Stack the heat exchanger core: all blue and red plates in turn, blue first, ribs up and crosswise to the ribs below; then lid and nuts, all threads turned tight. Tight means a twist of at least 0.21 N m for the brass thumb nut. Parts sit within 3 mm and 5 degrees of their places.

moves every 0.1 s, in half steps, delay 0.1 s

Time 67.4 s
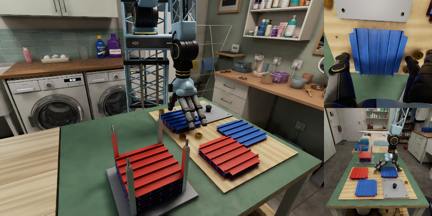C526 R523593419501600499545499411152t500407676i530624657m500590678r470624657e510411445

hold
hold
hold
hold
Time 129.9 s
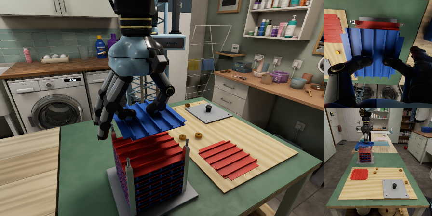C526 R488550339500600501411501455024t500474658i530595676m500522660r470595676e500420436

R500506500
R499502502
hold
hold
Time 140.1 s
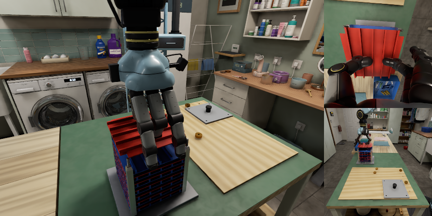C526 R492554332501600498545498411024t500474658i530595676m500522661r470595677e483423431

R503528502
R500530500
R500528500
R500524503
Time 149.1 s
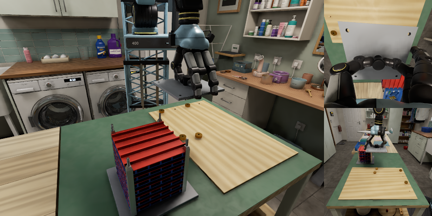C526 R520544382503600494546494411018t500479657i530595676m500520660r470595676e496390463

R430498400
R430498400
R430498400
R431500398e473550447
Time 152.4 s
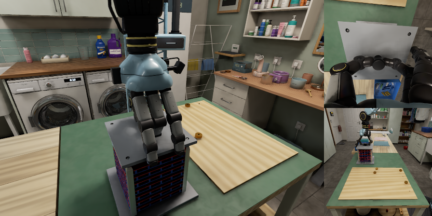C526 R492557336503600495545494411018t500479657i530595676m500520660r470595676e482420433

R499506502
R499506502
R500506500
R500508500
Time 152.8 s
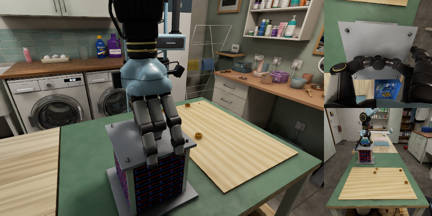C526 R492559336503600495545494411018t500479657i530595676m500520660r470595676e482421432

R500508500
hold
R500498500
hold
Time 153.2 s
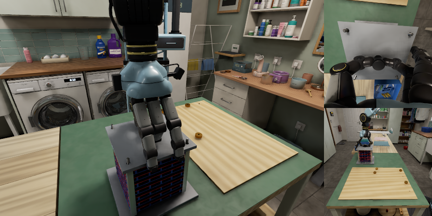C526 R492560336503600494545494411018t500479657i530595676m500520660r470595676e482422432

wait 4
R502500501t500505498m500492497
R502502501t500501500m500498500
Rt500499500m500501500
R500500500
R500498500t500499500
R500492500t500499500m500501500
R500474500t500496500m500504500
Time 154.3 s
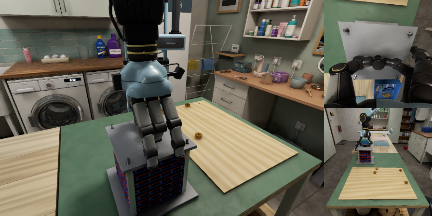C526 R492560336503600495545494411022t500477658i530595676m500522660r470595676e482422432

R501454506500498500500t500491501i500513493m500508499r500513493
R502436531500496500500t500490501i500520489m500508499r500517491
R505434564500490500500t500493499i500520488m500504499r500517490
R508452596500474500500t500498499i500516489m500501500r500515489
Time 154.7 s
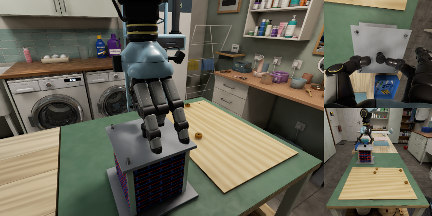C526 R492549340503600494548494412038t500468659i530610668m500530660r470608669e482415436

R510476620502458501500i500511492m500499500r500513490
R510492630504446501500i500507494
R513498630504438501500i500503497r500505496
R511500631503434502500i500503498r500502498
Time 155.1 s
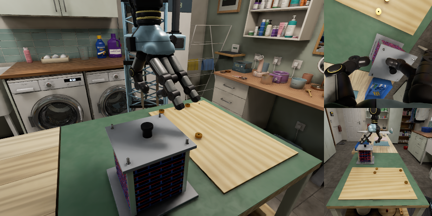C526 R494545362504600495570494429039t500468657i530623659m500530660r470622659e478398451

R511500631503434502500i500503497
R513504630503434502500i500503497r500501499
R511512628505434504500
R511522628505436504500
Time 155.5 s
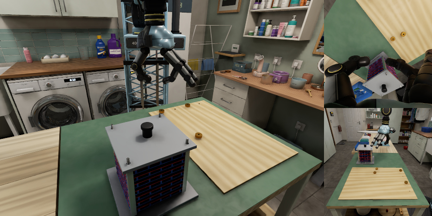C526 R497545391503600497596496471039t500468657i530624658m500530660r470624657e474387464

R512530627503436502500
R512542624502434501500
R511554616502438501500
R510570600502450501500
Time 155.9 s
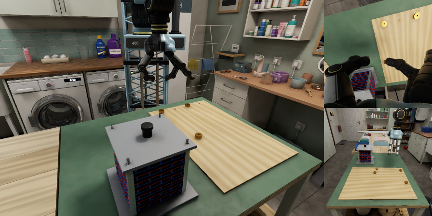C526 R500553421501600499597499526039t500468657i530624657m500530660r470624657e473382471

R508580586502462501500
R506576562502478501500e550534453
R503564540500492500500e548536453
R500560527500498500500e551538456
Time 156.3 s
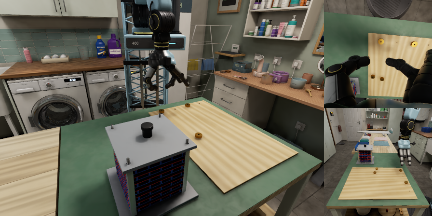C526 R501569438500600500588500548039t500468657i530624657m500530660r470624657e481388464

R500560523e568542459
R504566518e586552459
R502570514499500502500e597562458
R500562507e585558464
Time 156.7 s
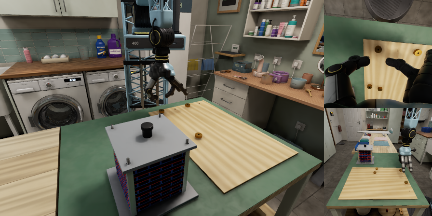C526 R502581442501600501587499549039t500468657i530624657m500530660r470624657e495397454

R499546504e564546475
R499526502
R500510500
hold
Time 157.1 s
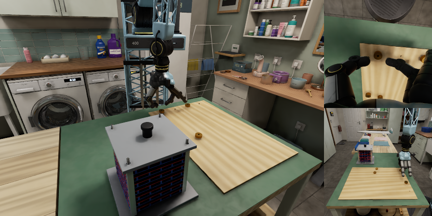C526 R502592443500600500587500549039t500468657i530624657m500530660r470624657e507407447

R500500500
hold
hold
hold
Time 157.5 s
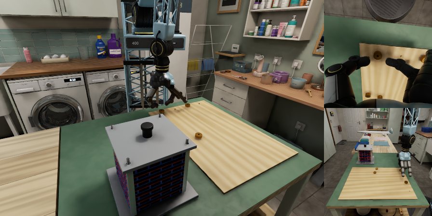C526 R502592443500600500587500549039t500468657i530624657m500530660r470624657e509408447

hold
hold
R497500500
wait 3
R501512498
R501524498
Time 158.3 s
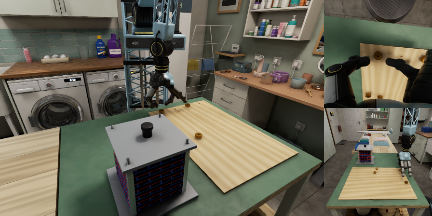C526 R501592443500600500587500549039t500468657i530624657m500530660r470624657e509408447

R501530498
R500530500
R499526502
R500520500
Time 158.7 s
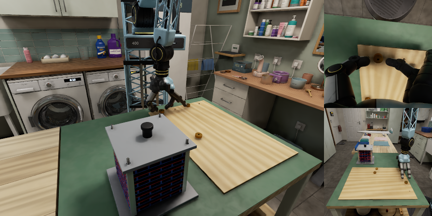C526 R502598443500600500587500549039t500468657i530624657m500530660r470624657e513414444

R500512500
hold
hold
Rt500502501m500499501
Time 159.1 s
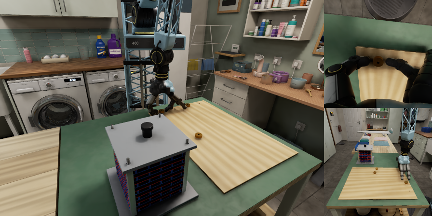C526 R502601443500600500587500549039t500468657i530624657m500530660r470624657e515417442

R500502500t500505501m500496501
Rt500505500
R500502500t500504500m500495500
Rt500503500m500495500
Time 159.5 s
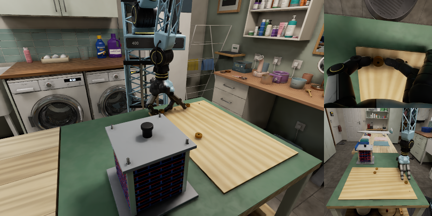C526 R502601443500600500587500549032t500472658i530624657m500526660r470624657e516417442

Rm500495500
Rt500503500m500495500
Rt500503500m500501500
Rt500501500
Rt500500499i500499501m500497499r500499501
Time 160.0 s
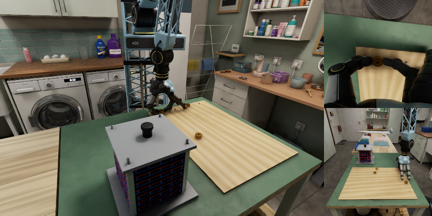C526 R502601443500600500587500549025t500474658i530624657m500523660r470624657e516417443

Rt500502498i500493506m500492497r500495504
R500500500t500503498m500490496r500493506
R500498500i500492506r500492506
R498494499t500504499i500492506m500492497r500492506
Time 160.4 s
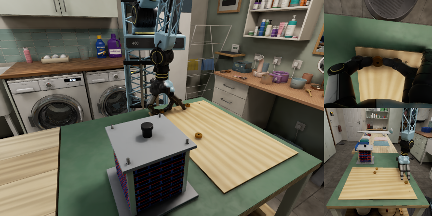C526 R502601443500600500587500549023t500474657i530619662m500521659r470620660e516417442

R498490499i500492506r500492506
R500482500t500505498i500492505m500492497r500492505
R500466500i500492505r500492505
R498452499500498500500t500505498i500492505m500491497r500492505
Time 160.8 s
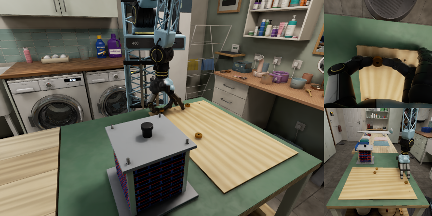C526 R502598443500600500587500549023t500475657i530609669m500521659r470611667e514415444

R499438494500490500500i500492505r500493504
R499432492500484500500i500492505r500493504
R500428490500482500500i500493503r500493504
R500434487503478500500
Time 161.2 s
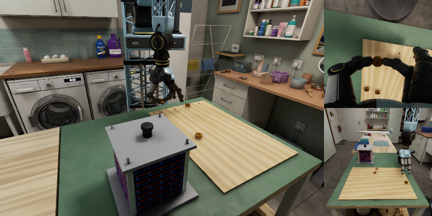C526 R502584441500600499583500556022t500475657i530600674m500520660r470602672e503402451

R499444482503474500500i500497501r500494503
R500448477501470498500i500498501e405468526
R501450478501470498500e420474527
R502452481500470500500e422480524
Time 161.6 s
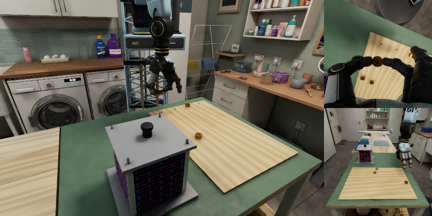C526 R502572438500600500570500571022t500475657i530596676m500520660r470596675e482392458

R499452472500468500500e422484524
R498452463501466498500e424490521
R501452458501464498500
R500452457501464498500
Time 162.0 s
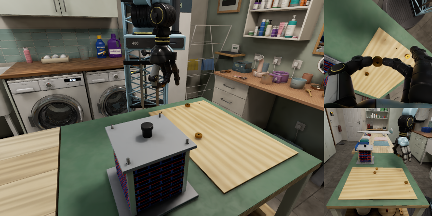C526 R502561431500600500550500587022t500475657i530595676m500520660r470595676e466388464

R499452442501456498500
R500448417501444498500
R500450397500436500500
R501458383498430499500
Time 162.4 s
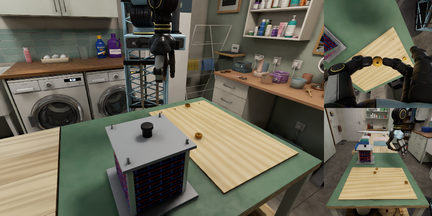C526 R501551419500600500521500598022t500475657i530595676m500520660r470595676e452389466

R501468373498428499500
R499480364500430500500
R502492364500442500500
R501502366498462499500
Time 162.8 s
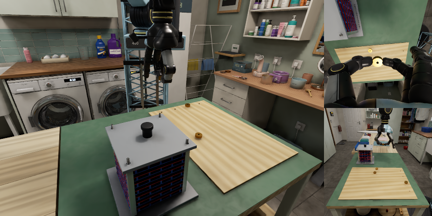C526 R501543389500600501463499593022t500475657i530595676m500520660r470595676e439400457

R501514376498480499500
R501530396
R503540422
R502540457
